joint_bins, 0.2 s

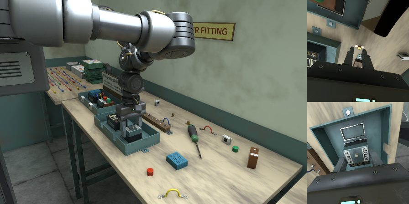R joints 84 4 -115 106 -67 -12 93, 398 -47 856, 0 0 -100, -99 -14 0, 60. L joints 91 20 -123 97 -57 -3 -90, 501 181 868, 0 0 -100, 97 24 0, 24. Torso joints 801. Camera 125 -730 1272, 44 82 -36, 88 -47 2

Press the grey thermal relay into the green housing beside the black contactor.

131 129 130 133 125 129 132 115 128 128 128 130 128 127 129 56 128
